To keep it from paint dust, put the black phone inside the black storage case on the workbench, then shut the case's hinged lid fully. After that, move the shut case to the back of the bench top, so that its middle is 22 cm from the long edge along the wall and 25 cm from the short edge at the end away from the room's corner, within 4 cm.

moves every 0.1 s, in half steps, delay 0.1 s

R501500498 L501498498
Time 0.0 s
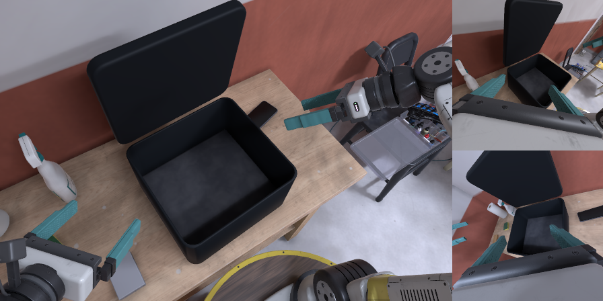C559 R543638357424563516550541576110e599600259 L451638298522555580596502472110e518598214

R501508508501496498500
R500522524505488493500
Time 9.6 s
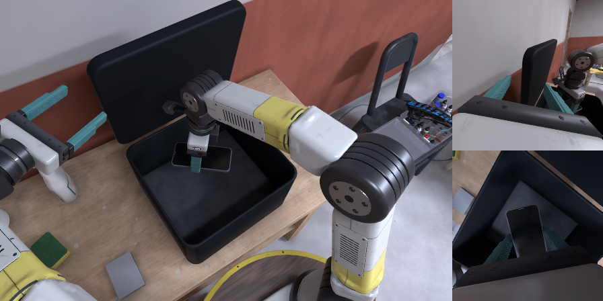C559 R487693360491600501511500599077e555603301 L433625352543521588583529452082e475603241

R501596498
R501596498
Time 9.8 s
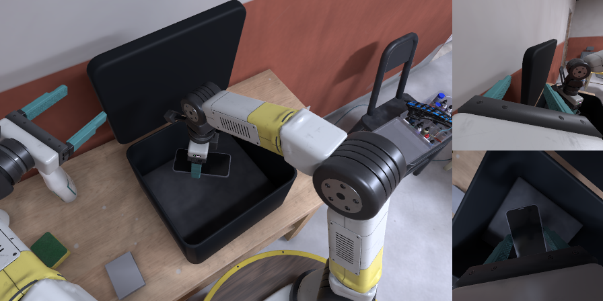C559 R486703360491600501511500599077e553604302 L433625352543521588583529452082e475603241

R503596500
R503594500
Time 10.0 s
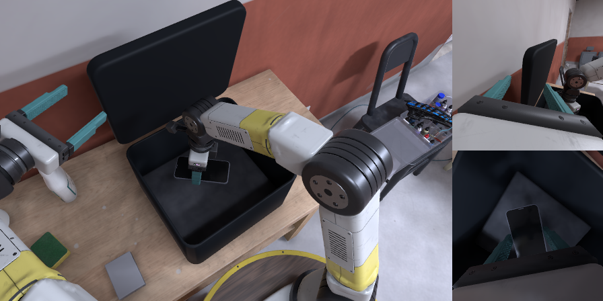C559 R486714360491600501511500599077e549606305 L433625353543521588583529452082e475603241

R502586497
R502576497
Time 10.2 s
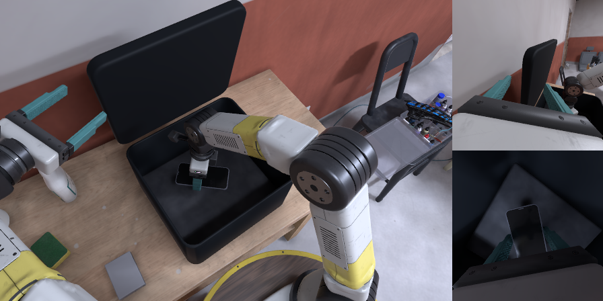C559 R486725360491600501511500599077e545608307 L433625352543521588583529452082e475603241

R503554500
R503534500500500500533
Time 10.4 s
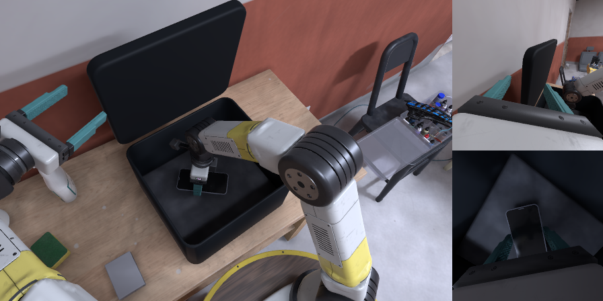C559 R486734359491600501511500599077e541611310 L433625352543521588583529452082e475603241

R501516498
hold
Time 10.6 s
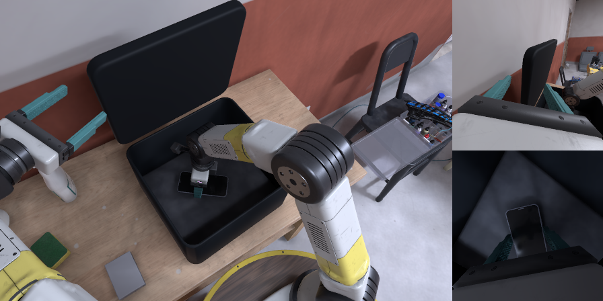C559 R486738360491600501511500599077e539612312 L433625352543521588583529452082e475603241

hold
hold
